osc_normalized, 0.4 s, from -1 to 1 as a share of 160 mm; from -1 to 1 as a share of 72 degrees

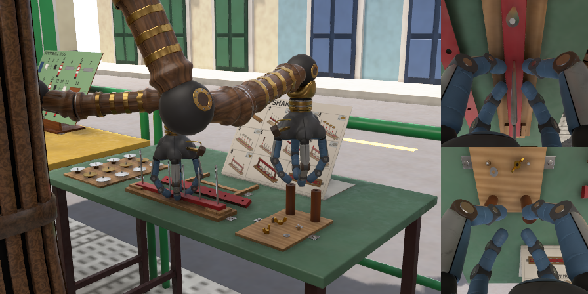R 537 -422 113, 0 0 -100, 71 70 0, 39, tips 0 -30 179, 29 0 179, 0 29 179, -29 0 179. L 421 -68 25, 0 -1 -100, -71 -70 1, 39, tips 0 29 177, 29 -2 177, 1 -29 177, -29 1 177. Base. Camera -557 -1135 520, 72 65 -24, 67 -74 -2

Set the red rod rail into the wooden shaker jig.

[0.000, 0.000, 0.000, 0.000, 0.000, 0.000, 0.59, 0.000, 0.000, 0.000, 0.000, 0.000, 0.000, 0.000, 0.000, 0.000, 0.000, 0.000, 0.000, -0.002, -0.001, -0.017, 0.000, 0.000, 0.000, 0.76, 0.000, 0.000, 0.000, 0.000, 0.000, 0.000, 0.000, 0.000, 0.000, 0.000, 0.000, 0.000, 0.000, 0.000, 0.000]
